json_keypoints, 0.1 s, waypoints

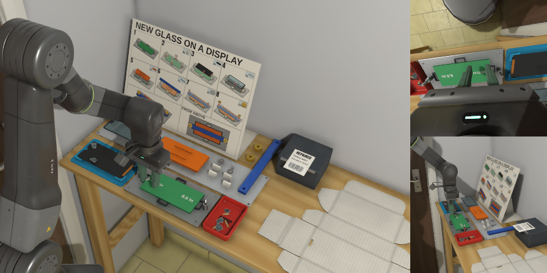R 374 -232 54, -1 1 -100, 58 82 0, 31. Camera -493 -339 1051, 72 -3 -69, -2 -100 2
{"arm": {"points": [376.0, -232.8, 173.6, 359.6, -252.4, 53.7, 388.8, -211.1, 53.6]}}

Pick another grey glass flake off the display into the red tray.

{"arm": {"points": [416.3, -170.9, 173.9, 400.6, -189.9, 53.8, 429.2, -148.3, 54.1]}}
